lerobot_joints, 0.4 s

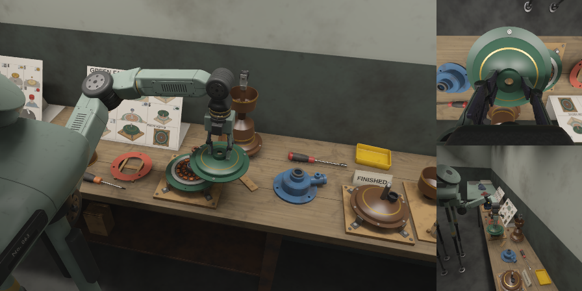R joints -6 112 80 94 67 98 -93, 579 -358 211, 1 0 -100, -1 100 0, 46. Torso joints 595. Base. Camera -224 -529 934, 74 16 -65, 22 -98 1
{"j1.pos": -5.7, "j2.pos": 111.9, "j3.pos": 79.6, "j4.pos": 94.5, "j5.pos": 67.5, "j6.pos": 97.8, "j7.pos": -92.8, "grip.pos": 39, "t1.pos": 594.8, "forward.pos": 0.0, "left.pos": 0.0, "turn_left.pos": 0.0}

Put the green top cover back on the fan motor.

{"j1.pos": -20.3, "j2.pos": 110.3, "j3.pos": 76.4, "j4.pos": 101.5, "j5.pos": 67.3, "j6.pos": 98.6, "j7.pos": -85.9, "grip.pos": 31, "t1.pos": 594.9, "forward.pos": 0.0, "left.pos": -0.2, "turn_left.pos": 0.0}
